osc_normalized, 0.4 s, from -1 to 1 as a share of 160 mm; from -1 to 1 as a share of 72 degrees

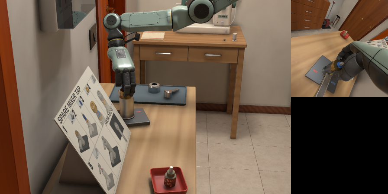R 603 354 134, 0 0 -100, -67 74 0, 44, tips 19 24 149, 30 87 150, 8 87 150, -13 48 79. Base. Camera -116 1730 790, 38 -83 -41, -91 -42 0

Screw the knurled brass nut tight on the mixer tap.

[-0.001, -0.004, -0.001, -0.003, 0.000, -0.243, 0.53, 0.013, 0.109, -0.019, -0.005, -0.016, -0.006, 0.000, -0.016, -0.012, 0.000, 0.000, -0.029, 0.000, 0.000, 0.000]
